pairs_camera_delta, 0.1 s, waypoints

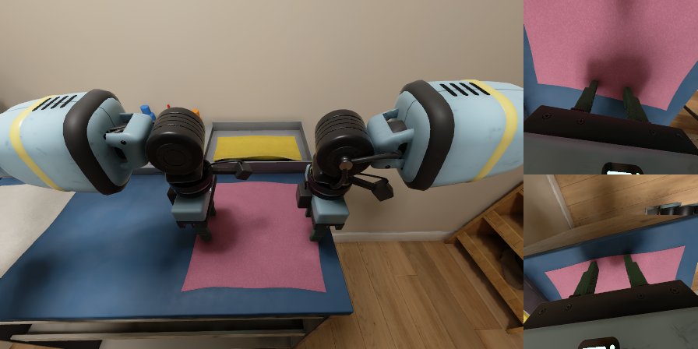R 108 104 421, 0 70 71, 1 71 -70, 46. L -113 101 421, 1 71 71, 1 71 -71, 46. Base. Head 0 45. Camera 388, 0 -71 -71

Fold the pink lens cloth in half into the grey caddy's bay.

R: position x=+0 y=+2 z=+2 | L: position x=+0 y=+2 z=+2 | base forward=+0 left=+0 turn_left=+0.0 | head pan=+0.4 tilt=-0.1
